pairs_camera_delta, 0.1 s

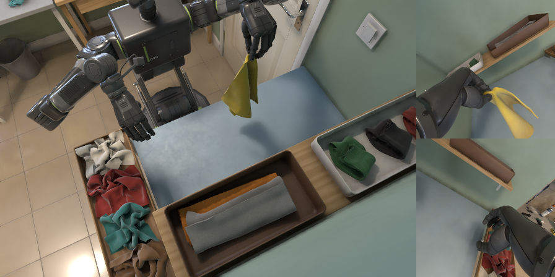R -195 -38 834, 24 46 85, 41 74 -52, 45, tips 15 17 124, 21 77 125, 4 77 125, -12 77 121, -27 80 110. L 129 -242 745, 7 62 78, -45 -68 58, 0, tips 16 -38 125, 21 -52 126, 4 -50 125, -13 -47 122, -28 -49 109. Base. Camera 1043, -3 -40 -92

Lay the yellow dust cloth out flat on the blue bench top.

R: position x=+0 y=+1 z=+0 rotation rx=+0.1 ry=+0.0 rz=+0.0 grip=+1 thumb thumb_x=+0 thumb_y=+0 thumb_z=+0 index index_x=+0 index_y=+1 index_z=+0 middle middle_x=+0 middle_y=+1 middle_z=+0 ring ring_x=+0 ring_y=+0 ring_z=+0 little little_x=+0 little_y=+0 little_z=+0 | L: position x=+6 y=+16 z=-7 rotation rx=-0.1 ry=+0.0 rz=+0.0 thumb thumb_x=+3 thumb_y=-31 thumb_z=-15 index index_x=-2 index_y=+20 index_z=-9 middle middle_x=+1 middle_y=+8 middle_z=-5 ring ring_x=+0 ring_y=+0 ring_z=+0 little little_x=+1 little_y=+0 little_z=+0 | base forward=-14 left=+2 turn_left=+0.0
